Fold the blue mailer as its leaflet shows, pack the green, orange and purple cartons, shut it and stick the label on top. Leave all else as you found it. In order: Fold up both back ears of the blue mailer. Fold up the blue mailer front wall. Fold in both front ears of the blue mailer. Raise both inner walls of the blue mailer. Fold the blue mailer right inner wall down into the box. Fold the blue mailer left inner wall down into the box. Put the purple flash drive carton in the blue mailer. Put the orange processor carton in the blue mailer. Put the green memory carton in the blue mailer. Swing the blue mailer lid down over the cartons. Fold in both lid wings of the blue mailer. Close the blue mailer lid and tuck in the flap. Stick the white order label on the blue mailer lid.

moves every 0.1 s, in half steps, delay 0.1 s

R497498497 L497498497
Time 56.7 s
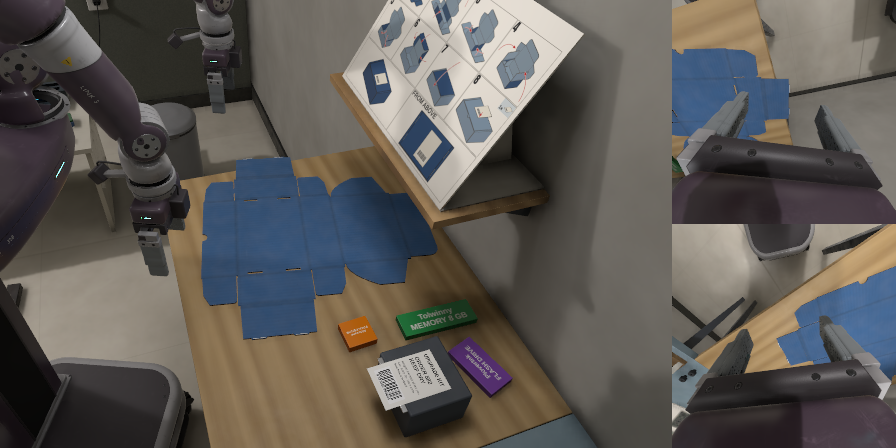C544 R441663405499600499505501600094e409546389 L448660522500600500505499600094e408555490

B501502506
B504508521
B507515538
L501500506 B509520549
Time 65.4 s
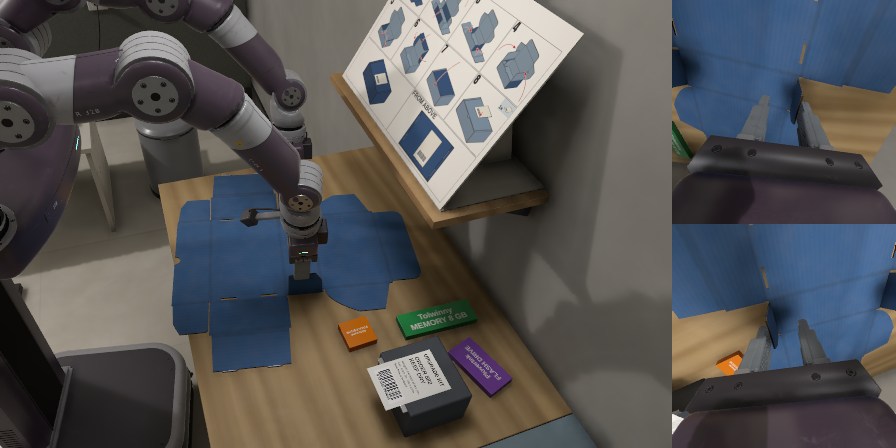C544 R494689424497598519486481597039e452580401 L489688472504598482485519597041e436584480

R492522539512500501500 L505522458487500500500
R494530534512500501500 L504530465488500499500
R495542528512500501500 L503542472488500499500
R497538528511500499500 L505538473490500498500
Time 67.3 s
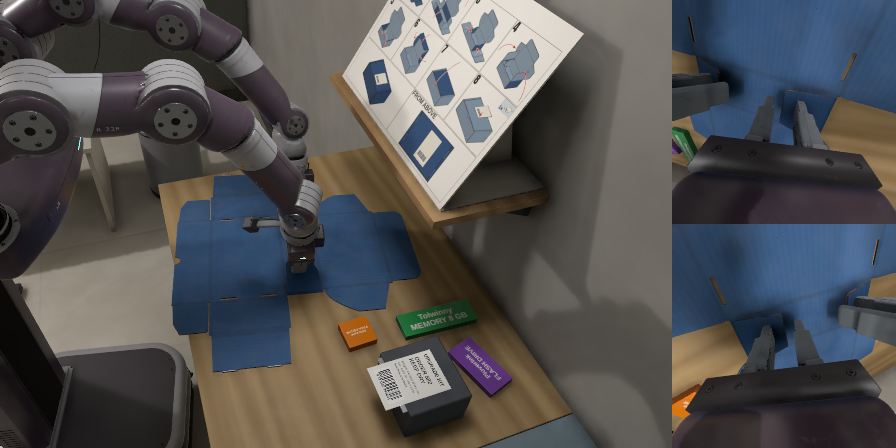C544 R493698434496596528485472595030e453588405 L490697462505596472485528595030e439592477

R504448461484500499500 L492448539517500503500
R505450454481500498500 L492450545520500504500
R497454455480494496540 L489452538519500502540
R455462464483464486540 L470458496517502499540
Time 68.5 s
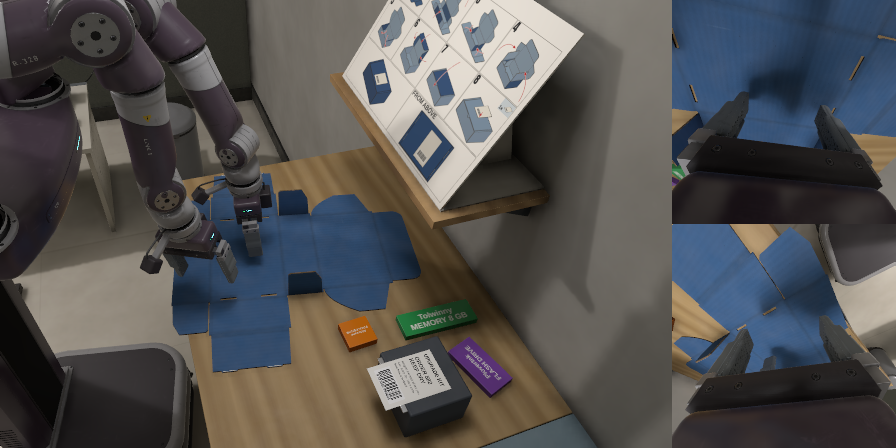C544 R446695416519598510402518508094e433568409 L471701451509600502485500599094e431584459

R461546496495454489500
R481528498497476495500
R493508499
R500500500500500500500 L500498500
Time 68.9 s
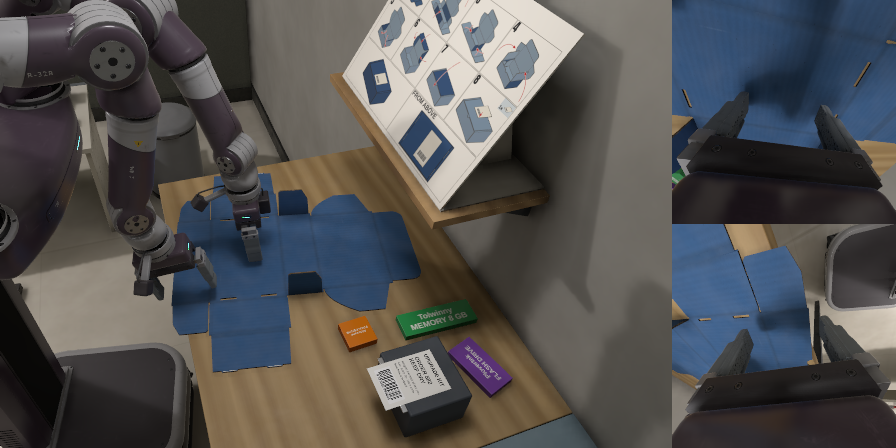C544 R441701416521597512404523486094e434576412 L471703451510599502484500599094e431585459

R500498500
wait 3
R499500503 L499498503
hold
hold
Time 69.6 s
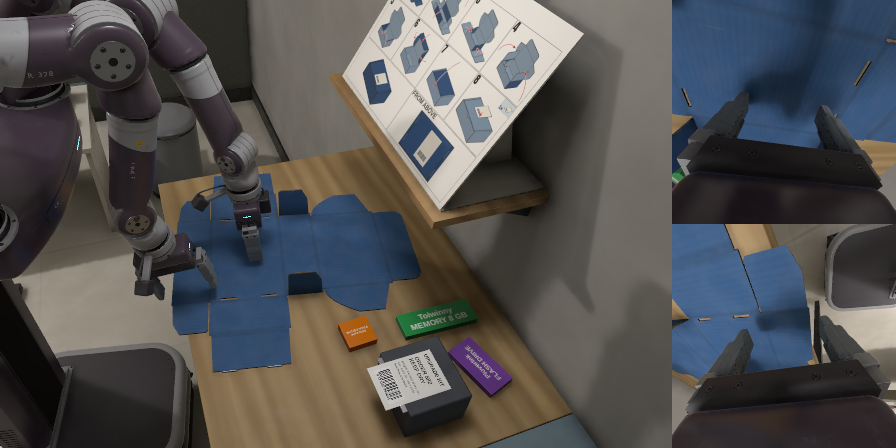C544 R441701416521597512404523486094e434576412 L471703451510599502484500599094e431585459

Re520500506
Re520500506
Re513502505 Le498500501
hold
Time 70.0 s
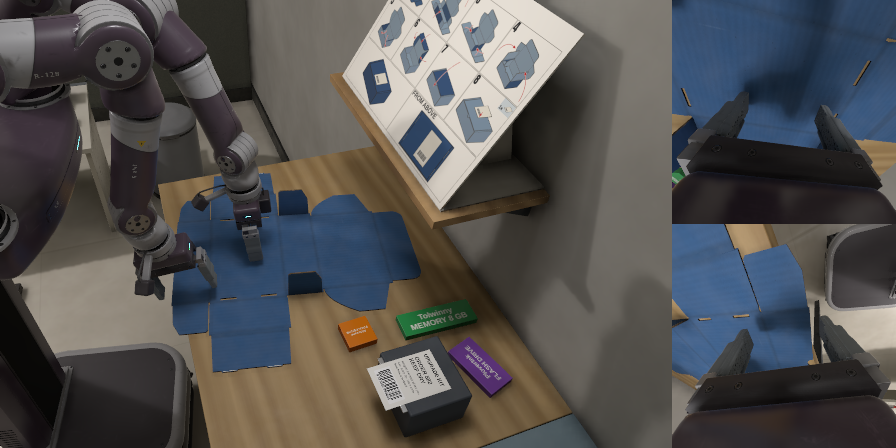C544 R442701416521597512404523487094e436576413 L471702451510599502484500599094e431585459

R502506499 L498502496
R506520499 L499510494499500498500
R508528498 L502514495
R509526500 L501514497
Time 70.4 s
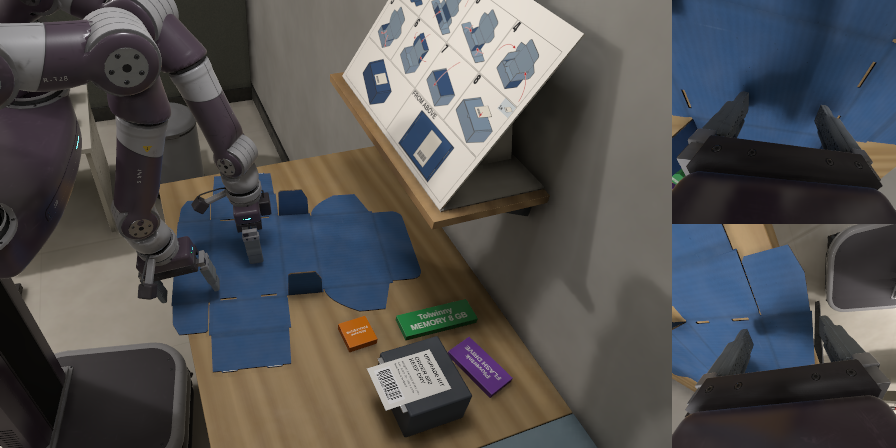C544 R443705416521597512404523487094e438580413 L472705450511599501484500599094e432587459

R507516501 L499510498
R507506501 L496510500
R507500501 L496514500
R509498500 L496516500
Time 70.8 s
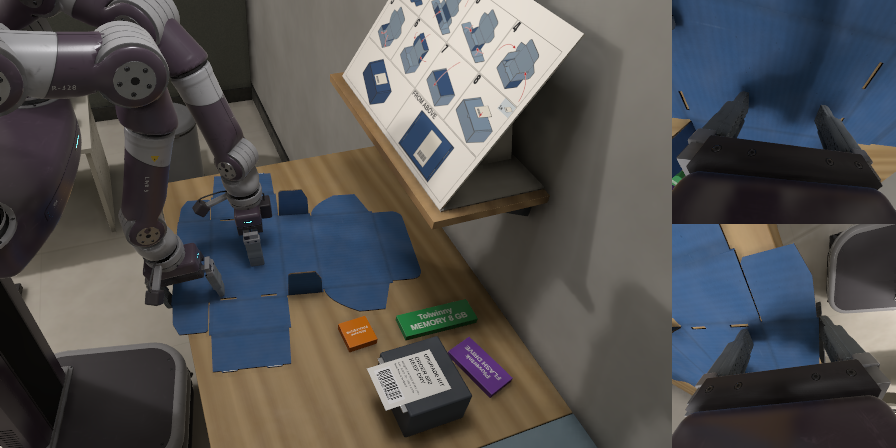C544 R445708416521597512404523486094e439582413 L472705450511599501484500599094e432588458

R509496500497500499500 L496518500
R505490502
R505482502
R507476501502500499500
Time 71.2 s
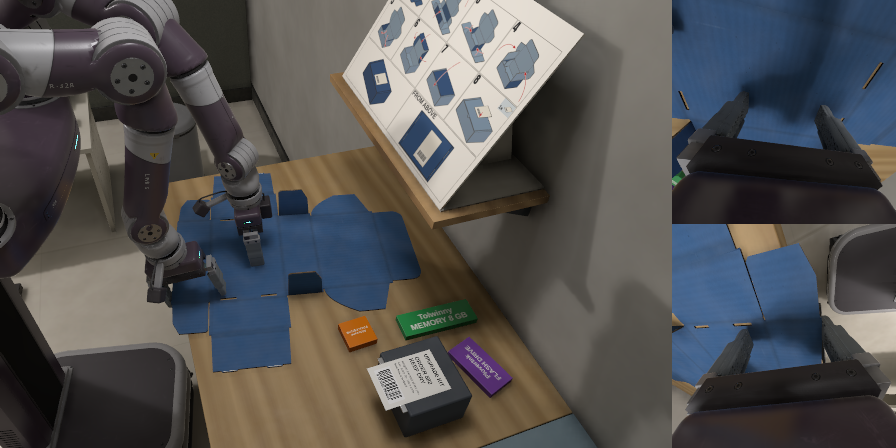C544 R445706416521597511404522486094e439580413 L472705450511599501484500599094e432588458

R510472502
R514466502
R520460504
R527458505
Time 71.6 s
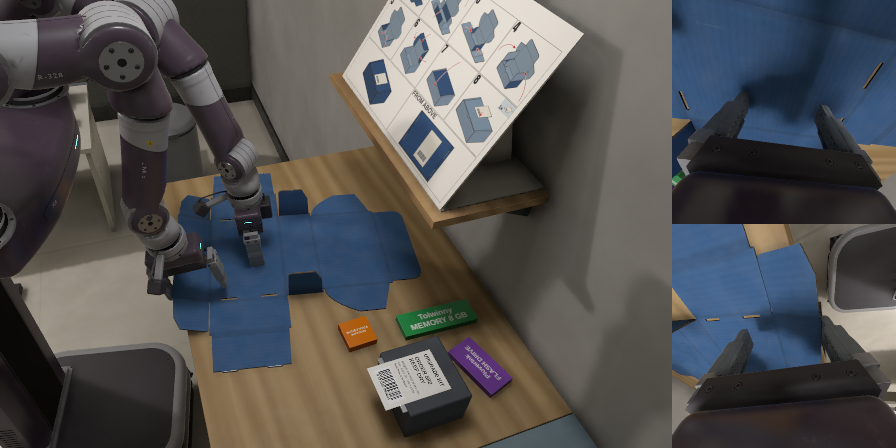C544 R447699416521597511404522486094e437573411 L472705450511599502484500599094e432588458

R532462507499500498486
R536466507498502501500
R539476508499502503479
R535484508497500503500
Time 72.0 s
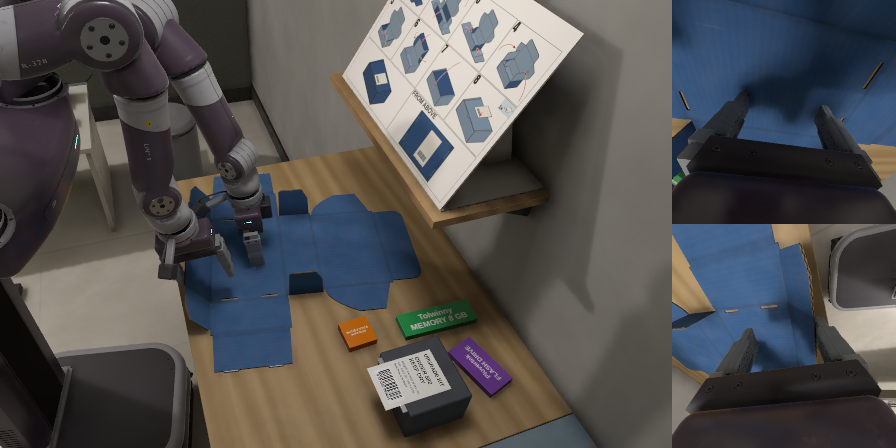C544 R453692417519598510403520485061e436567409 L472705450511599502484500599094e432588458

R534492506496500506484
R534500506495502509500
R532504507495502509484
R528508507495500509500
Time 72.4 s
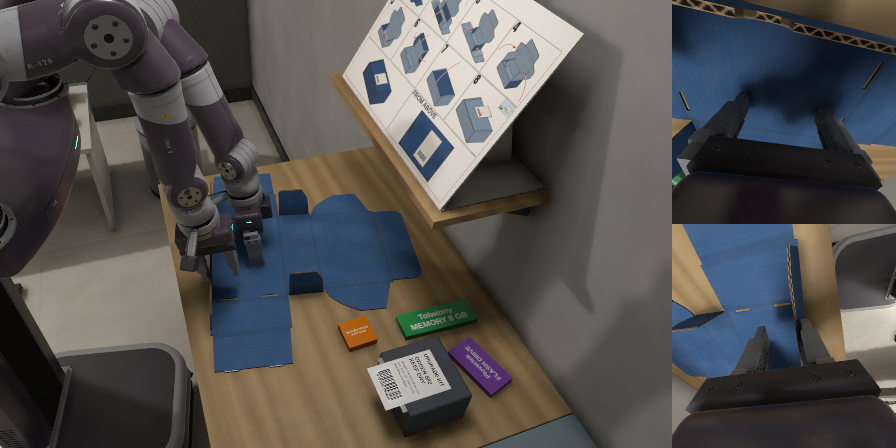C544 R459692418512599506402513485030e438567409 L472705450511599501484500599094e432588458

R524512504497500508500
R522516505
R527522505501500502500
R526524504500500500500
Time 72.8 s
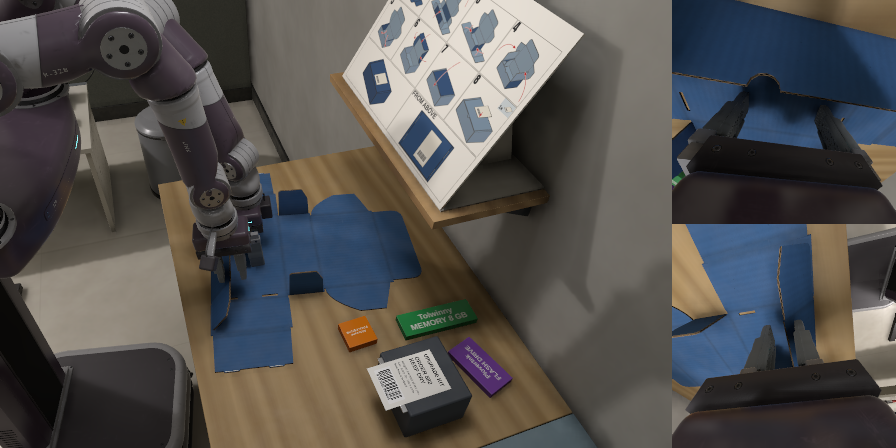C544 R464696419507600504401508485030e442572409 L472705450511599501484500599094e432588458

R521522502
R516520501
R514522502
R514520502
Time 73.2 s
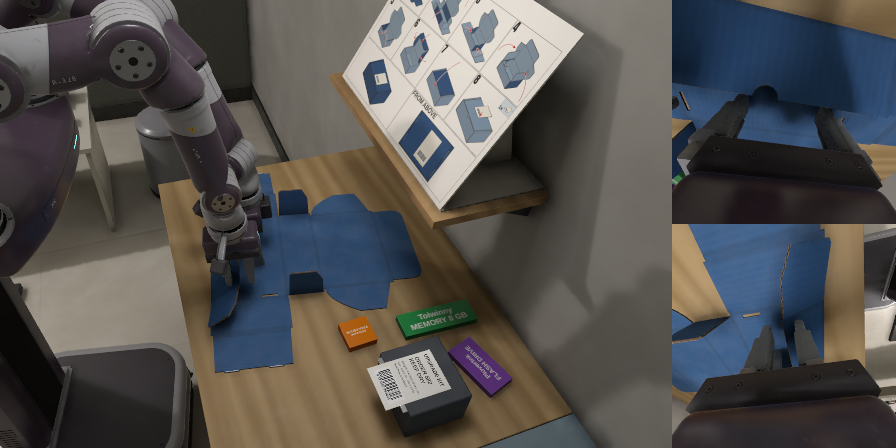C544 R467698420506600503401507485031e444574409 L472705450512599502484500599094e432589458

R512518501
Re524504513
Re542498520
hold
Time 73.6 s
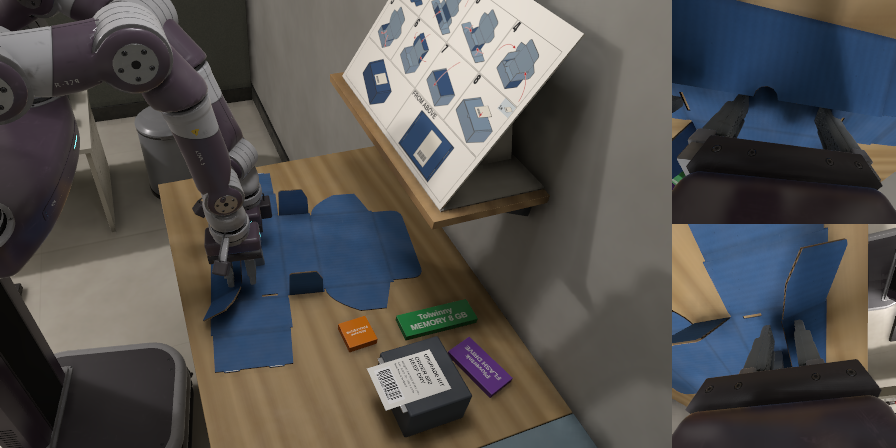C544 R467699420506600503401507485031e444575409 L472705450512599502484500599094e432588458

hold
R504508500
R499494498
R490480498
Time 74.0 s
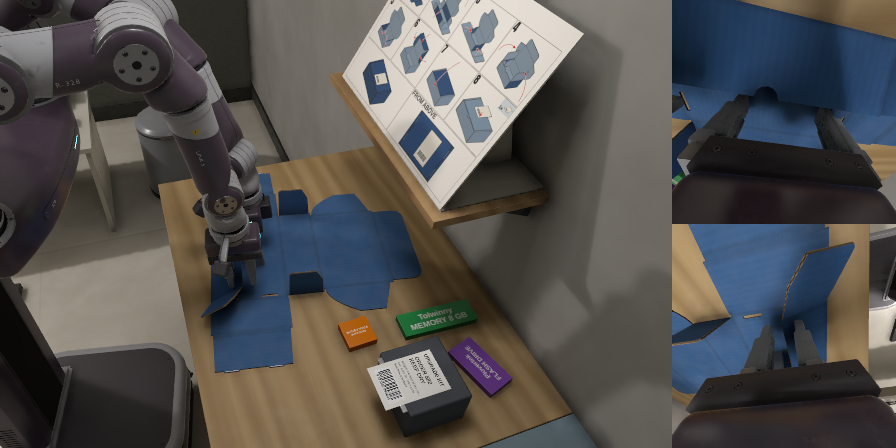C544 R467698420507600503401507485030e443574409 L472705450511599501484500599094e432588458

R474468496
R457462493 L496514502
R443470491 L495500503
R439476491e463470497 L495480503500500500460
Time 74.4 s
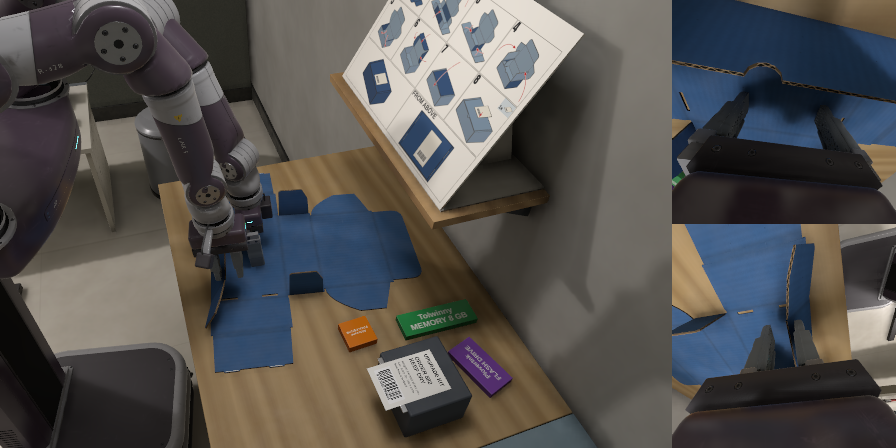C544 R458692418508600504402508485030e438566409 L472705450510599501484500599094e432588458

R444474493 L495458503500500500460
R451468494501502502515 L491444504502500499466
R469470495497508508500 L488448508
R485478496494514516500 L487456510500500500500
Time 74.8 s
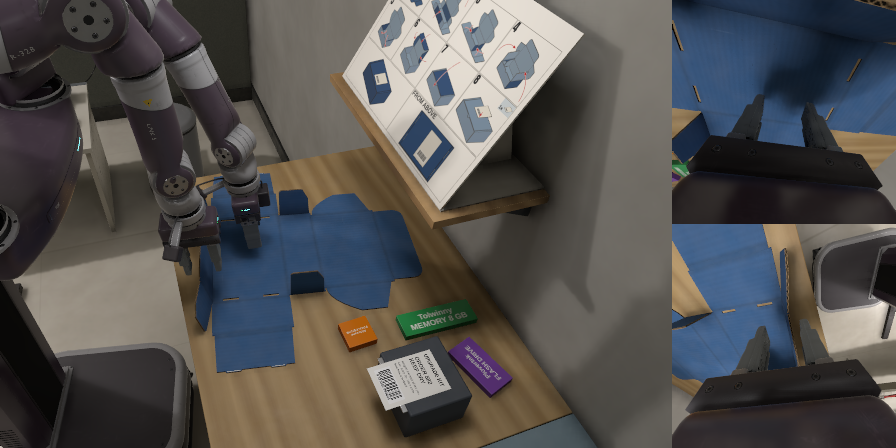C544 R449685417506600503401507488045e431560408 L470695451511599502484500599046e428579460

R493482494491532519500 L484460514
R493482490488570521500 L476460520
R491482486488598517500 L468462526498490501500
R492484482488606508500 L461466531496466502500
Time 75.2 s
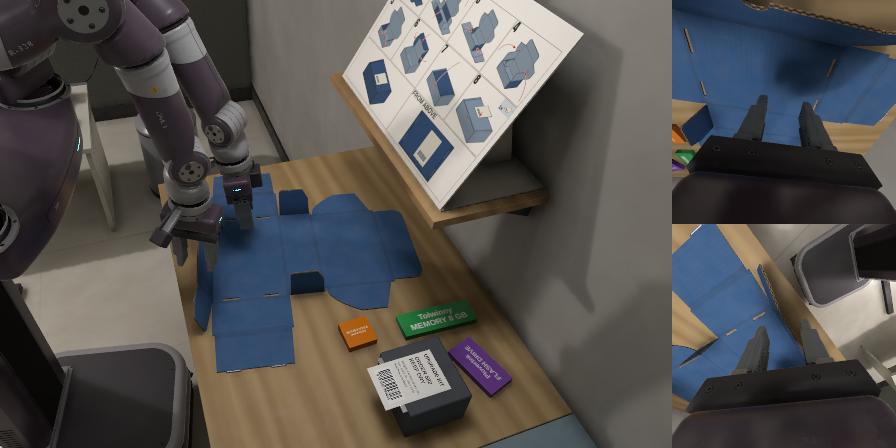C544 R448682415492600496406494535045e432558407 L466686456511599501481501598046e423570463

R494488478489610501500 L459472534497444503500
R496492478488610499500 L457480535495434504500
R496496478488612499500 L457484535495428504500
R496500478488612499500 L455488536495426504500
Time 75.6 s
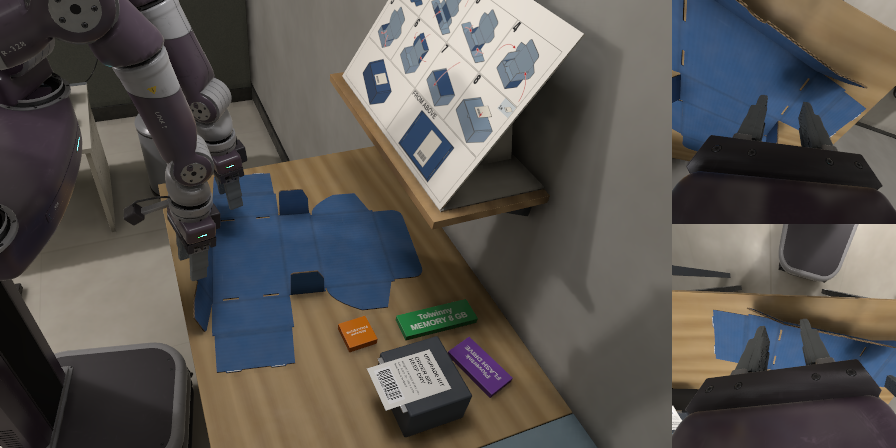C544 R447680410488599496464500593045e432557404 L457681463508600502438504579046e418563468

R495502476488612497500 L454492539495424504500
R495504476486612498500 L454496539495424504500
R495504476486612498500 L451500538497424503500
R496506478486610498500 L453504537497424503500
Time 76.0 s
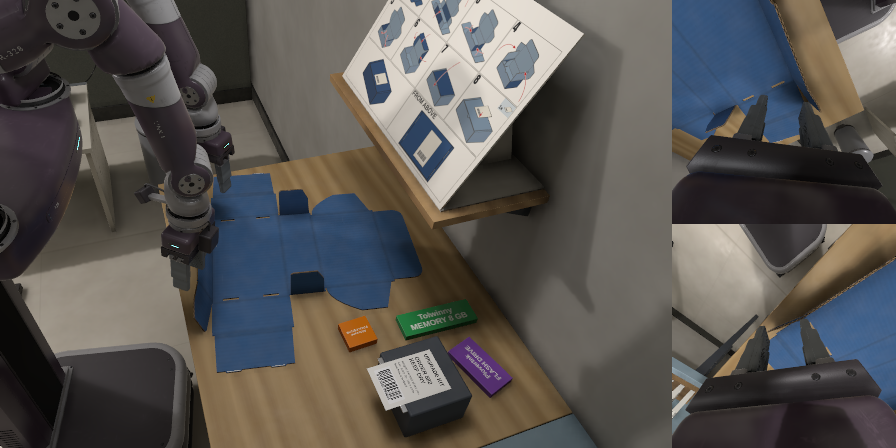C544 R447681404486599496547510588045e434557400 L447680472505600501405504532046e414560473

R496508478488612497500 L453506537497422503500
R497510479488612492500 L456508538497422503500
R498512481491606489500 L460512532498430505500
R501514482496594482500 L471514522499446503500
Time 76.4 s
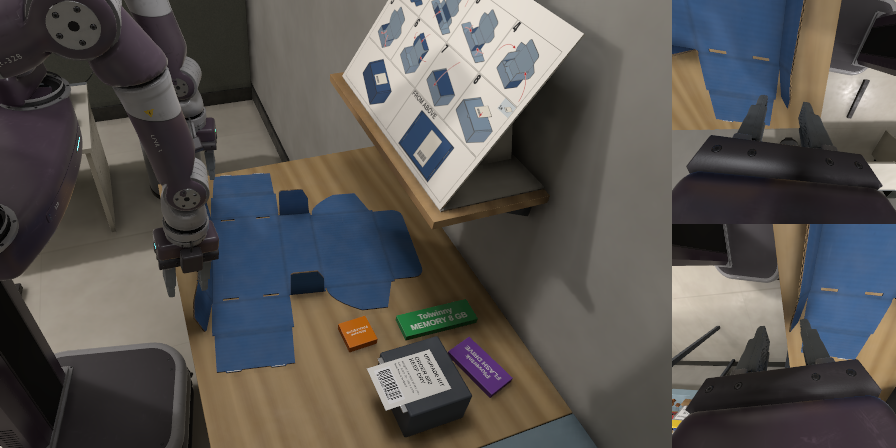C544 R446683400488599498597512522045e435558397 L437682480501600500403501474046e412560479

R501514484500570480500 L480512514501466502500
R502510490501536484500e516502497 L490504507501484502500e500504504
R500506496502510490500e512502501 Le500502500
R499504498 L500500500
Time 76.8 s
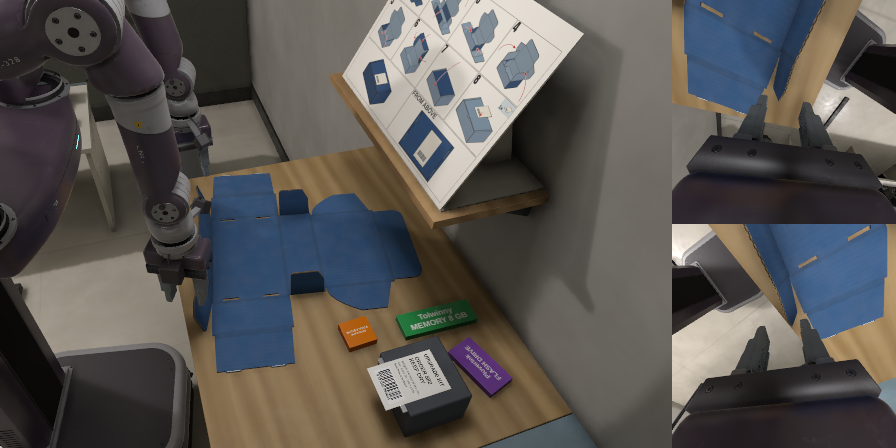C544 R447685398499600500599501489045e437559395 L435684482500600500409500458046e412561480

hold
hold
hold
hold
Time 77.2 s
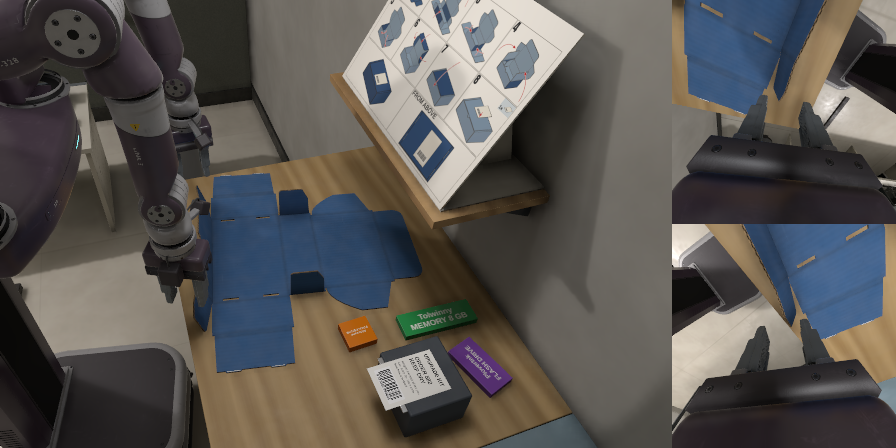C544 R447686398500600500599500489045e436559395 L435684482500600500409500459046e412561480

R506522495500492500500 L502522504500508500500
R514544491500484500495 L503542507500514500495
R510548493500488500500 L505548506500510500500
R503542497499496498491 L501542502501504497492
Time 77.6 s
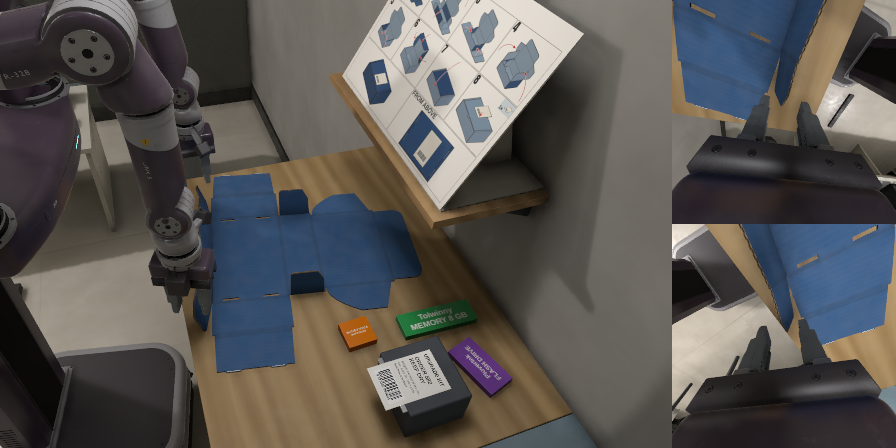C544 R449693397499600500600501497040e440566395 L436692483499600500406499465041e417568481

R497528499 L497528499501500497500
R498514501502500499484 L497514499500500500484
R507504501 L507504501
R516500501502498499484 L517500503499502498484
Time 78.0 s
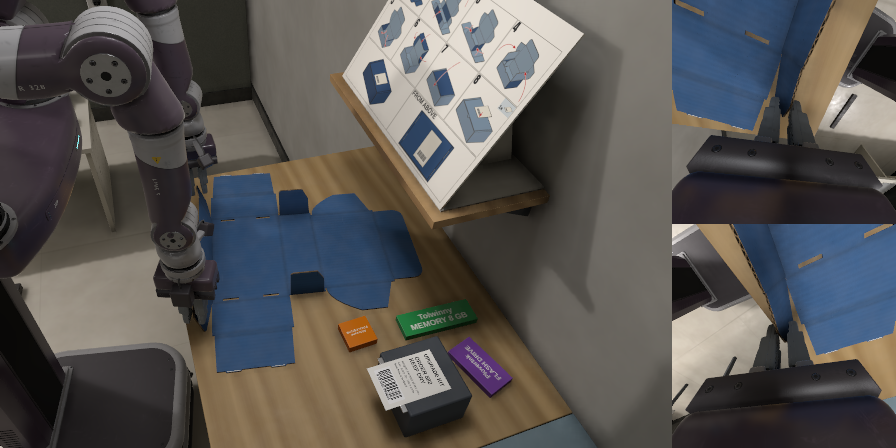C544 R450698397500600500600500497016e441571395 L437696483500600500406500465016e419571481

R521498503500490500500 L520500504499510498500
R519506502501478502500 L520504504501522502500
R529506506500456500500 L528506505501544502500
R537506509500434500500 L537506503498564501500
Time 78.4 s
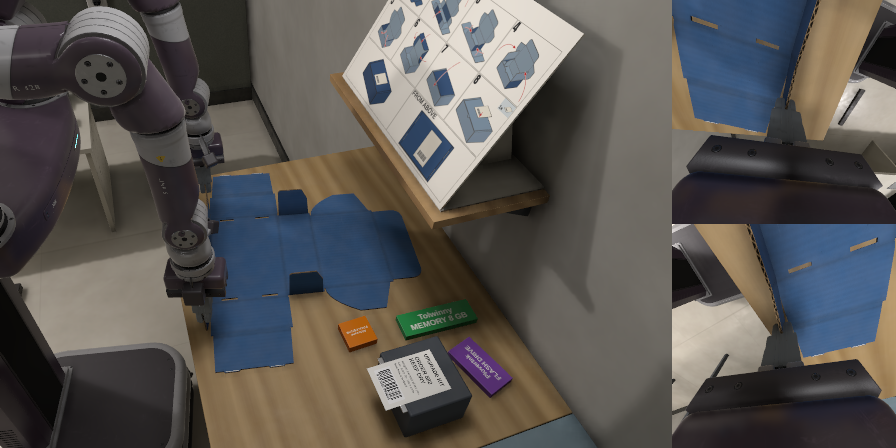C544 R455697397499600500599501515002e442571394 L442695484500600501401501483002e421572482

R541506517499420498500 L543506498498580501500
R540506524501412497500 L546506490499588498500
R537506532500410496500 L543504483500590496500
R530504537499408494500 L539504475500590496500
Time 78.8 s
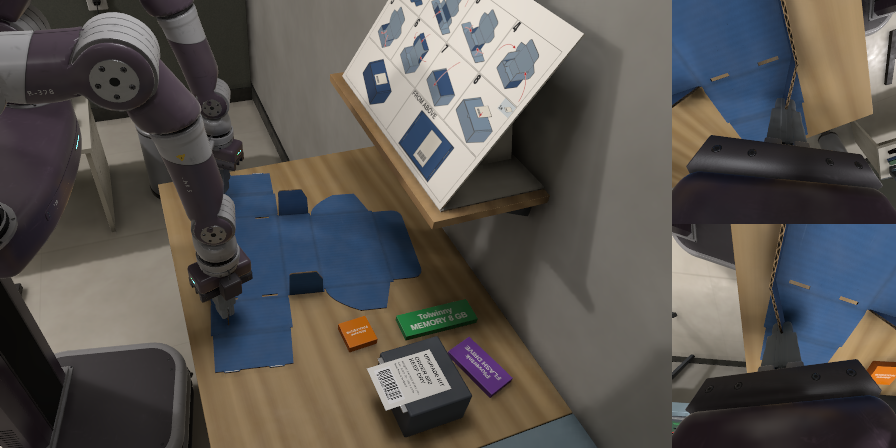C544 R464697402497600500569501573002e444573397 L452696483499600500412499547002e424574481

R523504540499410494500 L534504469501590497500
R516504545500408496500 L529504462501592497500
R507504548500406496500 L523504459499592498500
R500504548502406495500 L515504456499592498500
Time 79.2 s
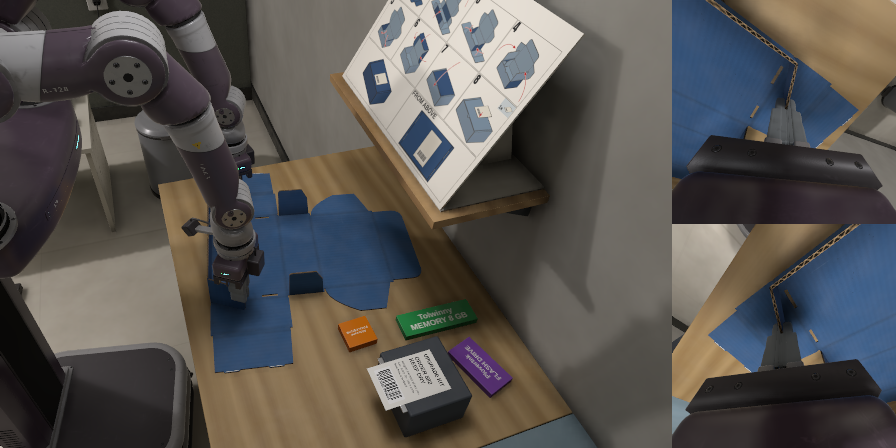C544 R468697411498600500505501600002e444575403 L459696475499600500462500593002e427576475

R491504548503408497500 L505504454498592496500
R482504546501406497500 L498504453498594496500
R474504543501406497500 L487504453499594498500
R467504537501406497500 L480504456499594498500
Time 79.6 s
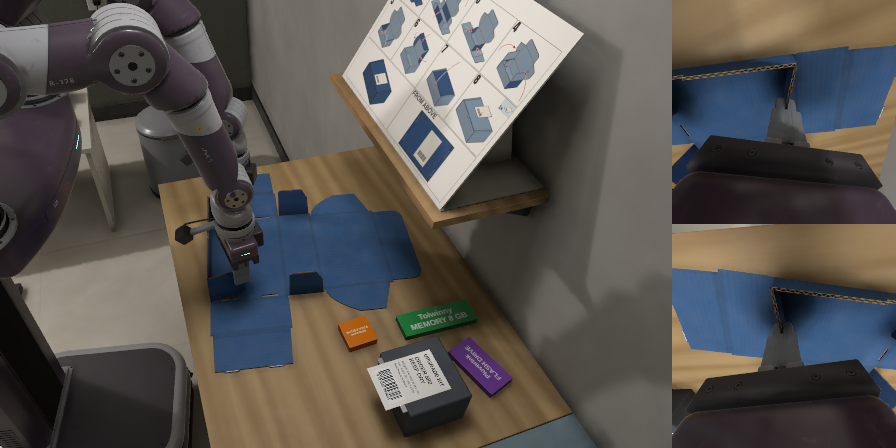C544 R465697421499600500440500580002e441575410 L459695465500600500531500595002e427576468

R461504529501406497500 L471504461500594500500
R457504522500410500500 L467504467500590500500
R464504512500426500500 L469504477501574502500
R474504505500450500500 L475504489501552502500
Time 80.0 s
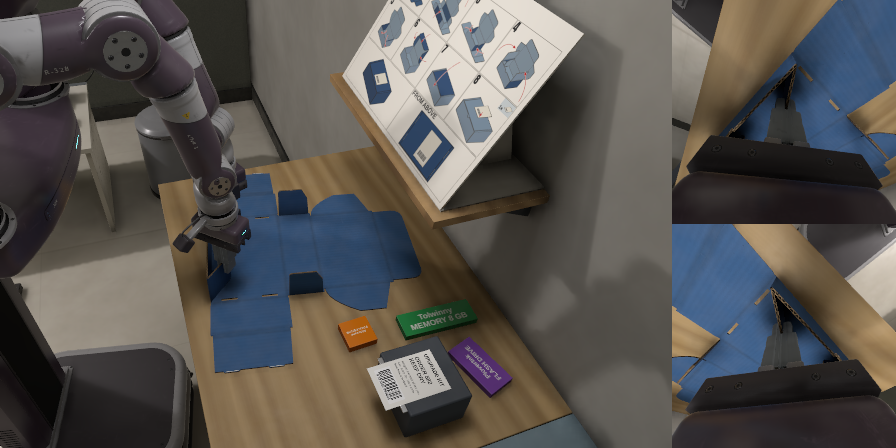C544 R457697427500600501404500529002e437573415 L454695457501600500581499559002e425575463

R485504500500472500500 L485506496501528502500
hold
hold
R503504497499504498513 L498504505503498501513
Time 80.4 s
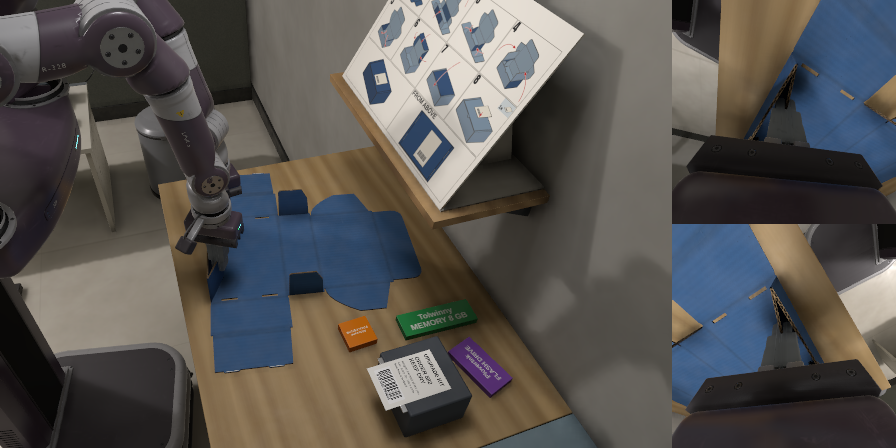C544 R456697427499600501402499518002e436573415 L452695456501600499587500549002e424575463

R506504495499514498514 L502504508502488499514
R516502491500536500500 L511500515502462499500
R522494485500562500504 L518494520500436500504
R526488475500588500500 L519488531500412500500
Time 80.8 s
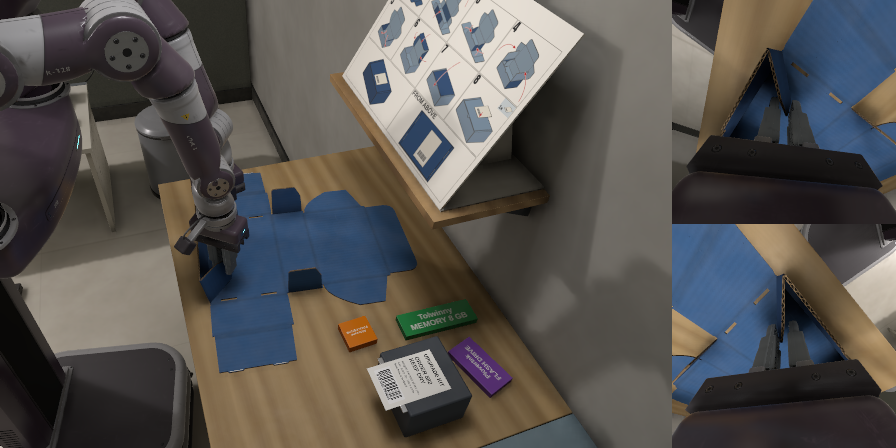C544 R459697425499600500410499545020e438574414 L455696459500600500570500572020e425575465

R529482462500604500500 L516482543502396499500e499492531
R526474455500608500500 L510472550502392499500e490484535
R519464451500604500500 L501464550500396500500
R511450457500588500500 L493450543500414500500
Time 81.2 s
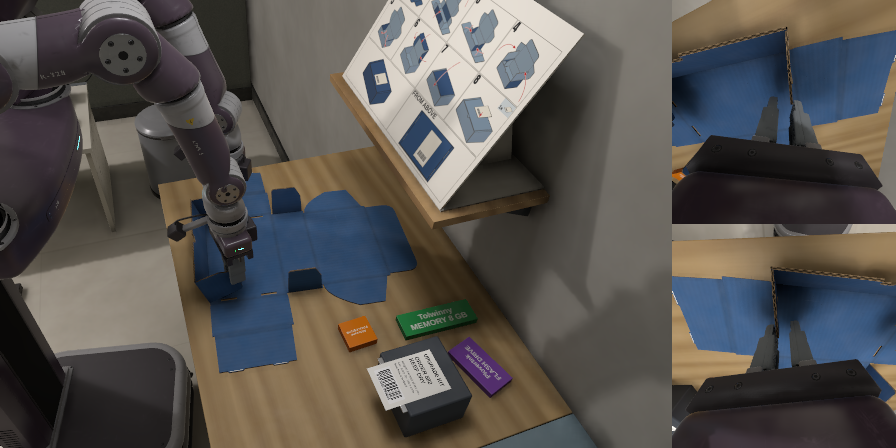C544 R465692416500600501469499595020e440569406 L458690469500600500497500600020e424571472

R506442460500566500500 L492442541500434500500
R515446442501536502500 L496446559500464500500
R530464422503508501500 L502464581498492501500
R537502413503496501500 L505502592496504502500
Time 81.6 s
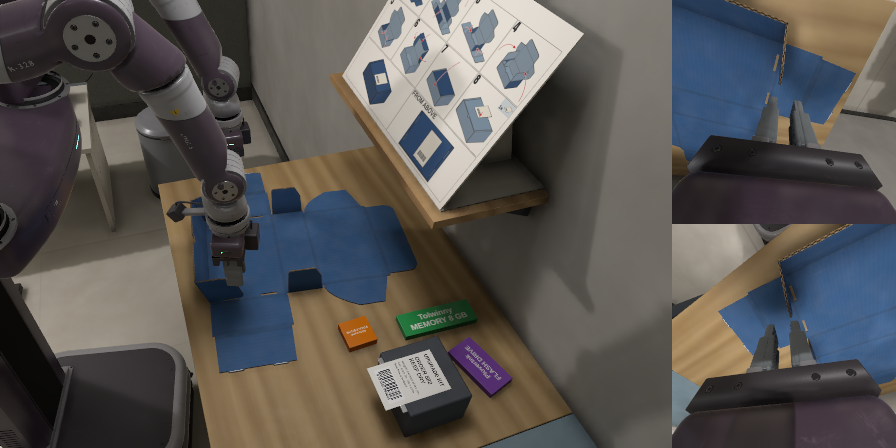C544 R469681403500600502500498600020e438561395 L457679483501600498467502594020e419564481

R536544415503492501540 L506544590496508500540
R530578431503486501540 L507576572497514497540
R518592452504480498540 L503590549498518496540
R507580472503480497538 L497580528499520498540
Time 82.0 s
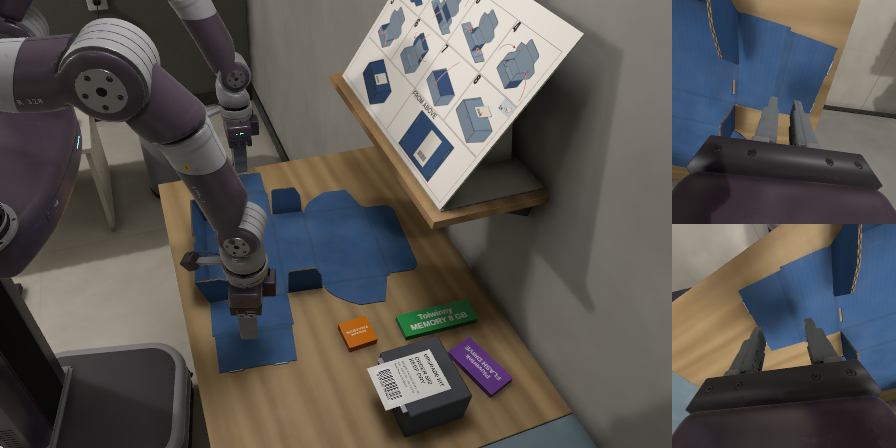C544 R476696389498600506491494599062e447575384 L459694499501600494475506597020e425576493

R501556488501484497500 L496558511499518498540
R497530497 L496530502501510497540
R496510502499496498500 L496508500501504497540
R498500501 L497500499500502500534
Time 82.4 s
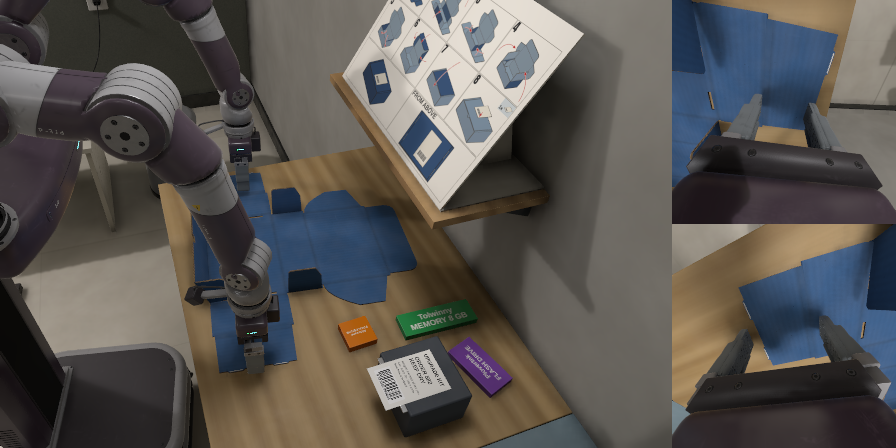C544 R476704388498600506484493598094e449581383 L458702500501600494483506598081e427582494

L500500500500500500500
hold
hold
L497498499
hold
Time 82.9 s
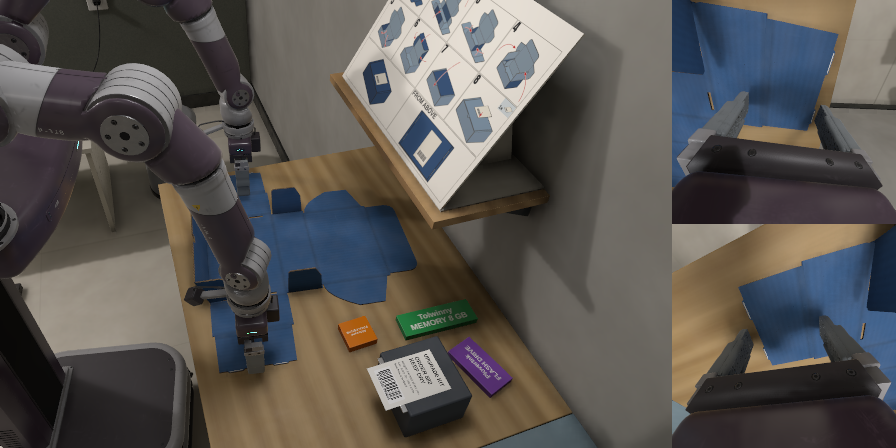C544 R476704387499600506483494598094e449581383 L458702500501600494483506598094e427583494

hold
R501510502500494500500 L479508498500494500500
R503518505500490500500 L462518498500490500500
R502516504 L471518498500492500500
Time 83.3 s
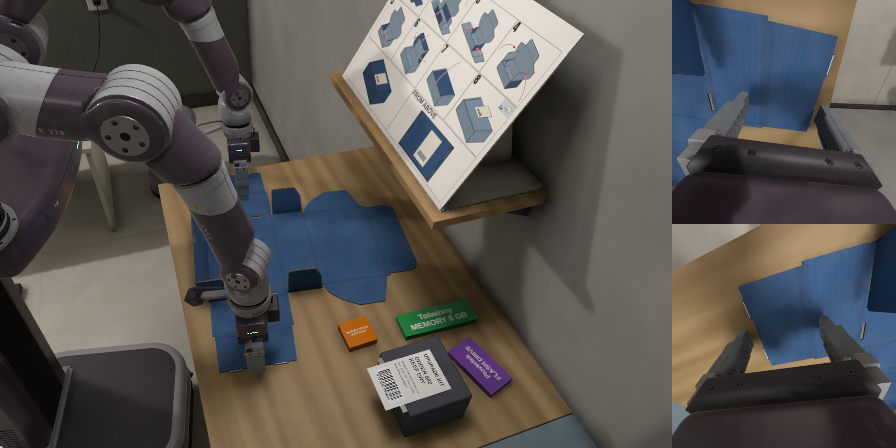C544 R476705388498600506480494598094e450584384 L456704500501600494480506598094e426583495

R499510503 L490512498
R498508501
hold
hold
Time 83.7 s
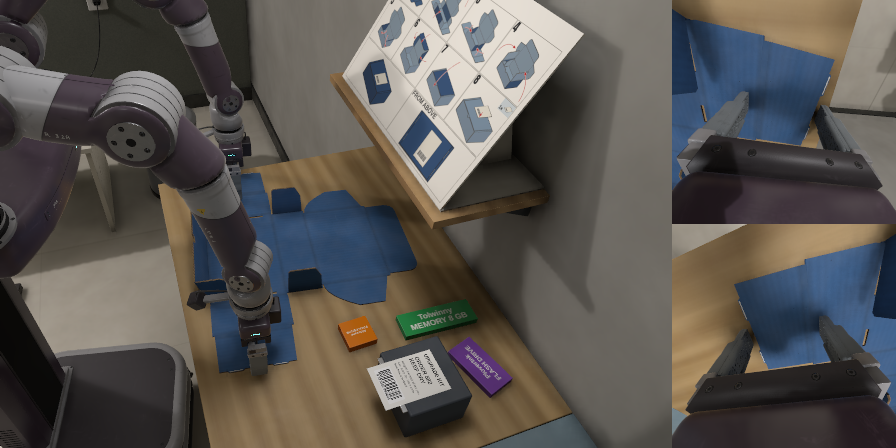C544 R477707388499600505479495598094e451584385 L453706500502600494478506597094e426584495

R496504506 L501502493
R497500512 L501500488
R495500513 L502500486
R497500512 L502498490
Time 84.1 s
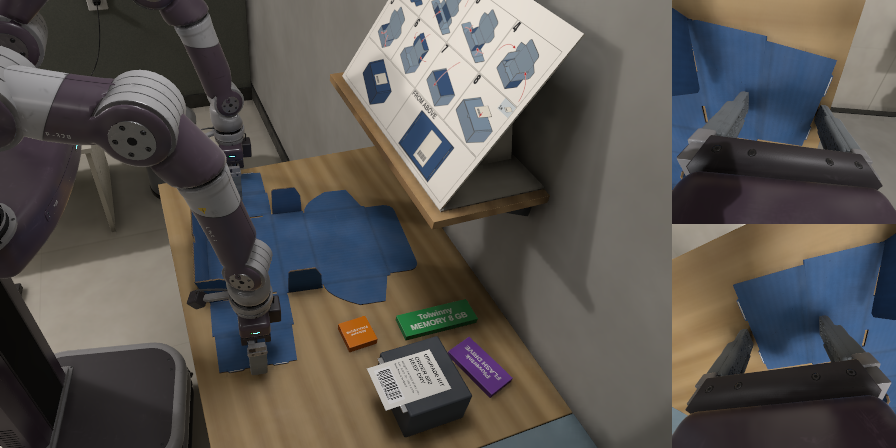C544 R476707389498600505479495598094e450584386 L453706498501600495477505597094e427584494

R497494508 L501494493
R495486509 L498484492
R493472510 L499472489
R491464515 L500464485
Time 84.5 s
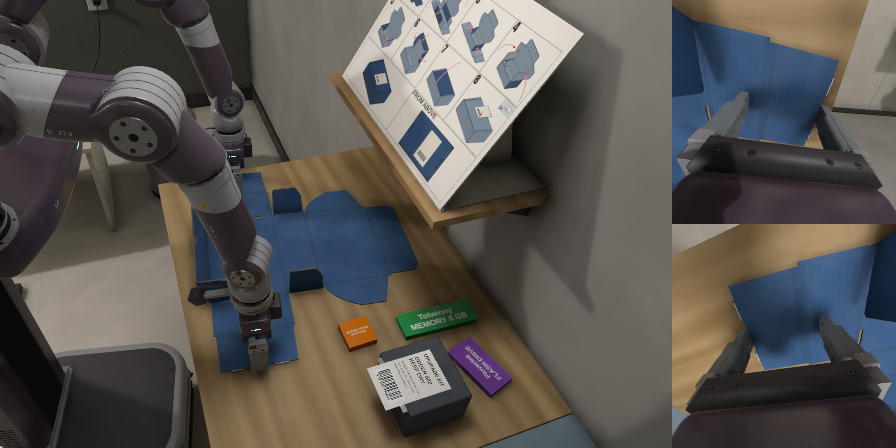C544 R477705390499600505479495598094e450581386 L454703498501600495478505597094e426581493

R491462519 L502462479
R489464525 L502464475
R490470527 L504470474
R491480524 L502478475
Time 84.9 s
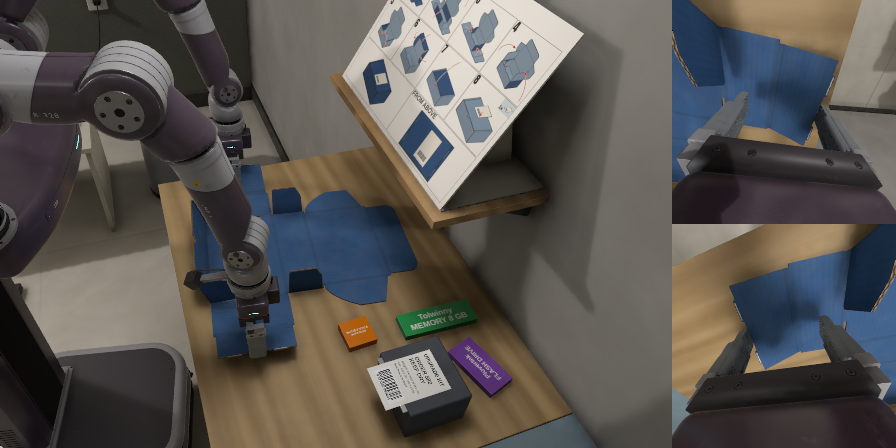C544 R476696393499600504479496598094e447574388 L454695495501600496478504597094e424574490

R492490517505500502500 L501490482
hold
hold
R496504506
